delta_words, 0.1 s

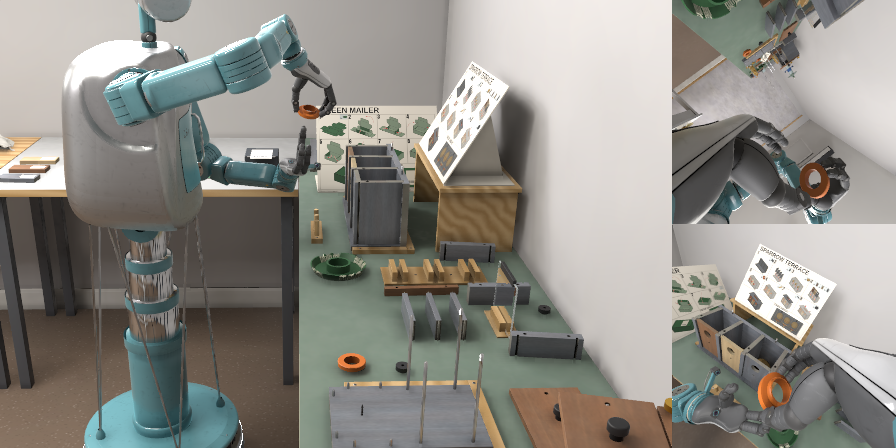R -60 390 1809, -17 95 28, 98 14 14, 48, tips 14 14 124, 24 77 125, 6 77 125. L -75 478 1836, 18 -94 -28, -9 -30 95, 70, tips 15 -4 125, 24 -90 125, 6 -89 125. Base. Camera 788, 1 36 93, 100 -2 0

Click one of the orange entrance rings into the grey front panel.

R right 0 close 15t501517498i499491499m500492498 L right 1 up 12 near 4 tipaway 0 close 1t500500500i500501500m500500500 B500500500
